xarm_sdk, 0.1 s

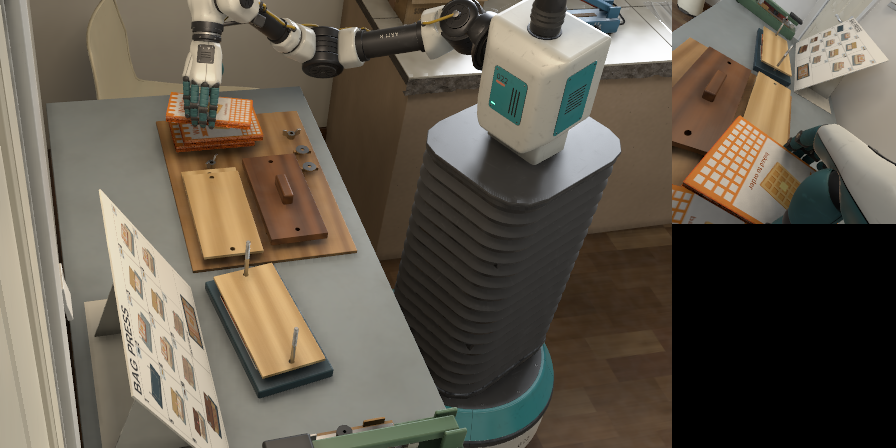R 535 -418 134, 2 3 -100, 64 77 3, 88, tips 15 -5 125, 21 99 126, 4 98 125, -12 99 122, -28 94 107. Base. Camera 1465 850 1251, -55 -51 -67, -75 65 12
arm.set_servo_cartesian([535.5, -418.1, 133.7, 178.2, -0.1, 140.5])
arm.set_gripper_position(783)
arm.move_thumb(15.1, -4.9, 124.9)
arm.move_index(21.3, 98.6, 125.6)
arm.move_middle(4.1, 98.2, 125.2)
arm.move_ring(-12.3, 99.0, 122.4)
arm.move_little(-27.5, 94.1, 107.4)
base.move(0.0, 0.0, 0.0)

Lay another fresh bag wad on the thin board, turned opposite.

arm.set_servo_cartesian([563.2, -384.6, 140.7, 178.4, -0.4, 130.5])
arm.set_gripper_position(653)
arm.move_thumb(15.7, 10.7, 126.8)
arm.move_index(21.1, 88.6, 127.3)
arm.move_middle(4.2, 91.0, 125.2)
arm.move_ring(-12.8, 97.7, 122.5)
arm.move_little(-27.5, 94.1, 107.5)
base.move(0.0, 0.1, 0.0)
